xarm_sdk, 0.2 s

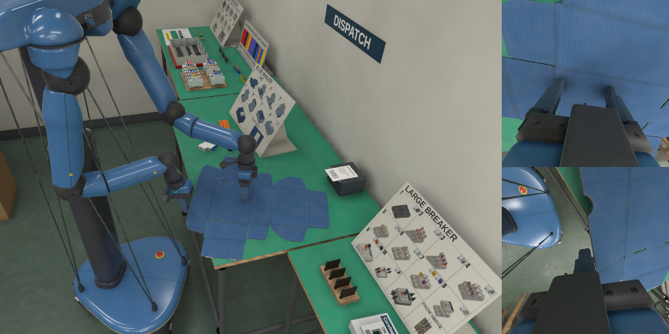R 319 -76 19, 21 0 -98, 98 1 21, 0. L 529 66 15, 0 0 -100, 1 -100 0, 80. Base. Camera 639 -1104 1076, -6 78 -63, 99 11 4
right.set_servo_cartesian([319.0, -76.5, 18.5, 167.7, -0.1, 90.3])
right.set_gripper_position(0)
left.set_servo_cartesian([528.9, 66.3, 14.8, -180.0, -0.2, 0.6])
left.set_gripper_position(724)
base.move(0.0, 0.0, 0.0)

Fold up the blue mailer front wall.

right.set_servo_cartesian([333.6, -76.1, 39.1, 164.3, 0.1, 90.3])
right.set_gripper_position(3)
left.set_servo_cartesian([527.6, 66.3, 3.6, -180.1, 0.0, 0.3])
left.set_gripper_position(726)
base.move(-0.1, 0.0, 0.0)
